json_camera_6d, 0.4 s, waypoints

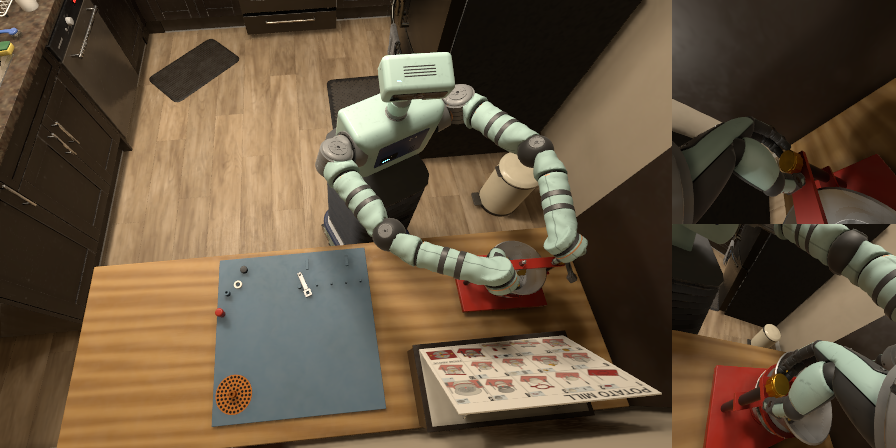R 438 121 1039, 2 43 90, 61 -72 33, 33, tips 12 16 104, 18 62 105, 3 62 105. L 661 104 1043, 2 43 90, -94 32 -14, 33, tips 12 -17 104, 18 -63 105, 3 -62 105. Base. Camera 1207, -1 -43 -90
{"right": {"position": [0.438, 0.121, 1.039], "rotation": [-0.792, -0.547, 0.272, 0.611, -0.721, 0.328], "gripper": 0.033, "thumb": [0.012, 0.016, 0.104], "index": [0.018, 0.062, 0.105], "middle": [0.003, 0.062, 0.105]}, "left": {"position": [0.661, 0.104, 1.043], "rotation": [0.349, 0.844, -0.407, -0.937, 0.322, -0.136], "gripper": 0.033, "thumb": [0.012, -0.017, 0.104], "index": [0.018, -0.063, 0.105], "middle": [0.003, -0.062, 0.105]}, "base": [0.000, 0.000, 0.000]}

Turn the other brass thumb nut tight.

{"right": {"position": [0.438, 0.121, 1.039], "rotation": [-0.786, -0.555, 0.274, 0.618, -0.715, 0.327], "gripper": 0.024, "thumb": [0.013, 0.021, 0.104], "index": [0.018, 0.057, 0.105], "middle": [0.003, 0.057, 0.105]}, "left": {"position": [0.662, 0.104, 1.043], "rotation": [0.343, 0.847, -0.406, -0.939, 0.316, -0.134], "gripper": 0.026, "thumb": [0.012, -0.021, 0.104], "index": [0.018, -0.059, 0.105], "middle": [0.003, -0.058, 0.105]}, "base": [0.000, 0.000, 0.000]}
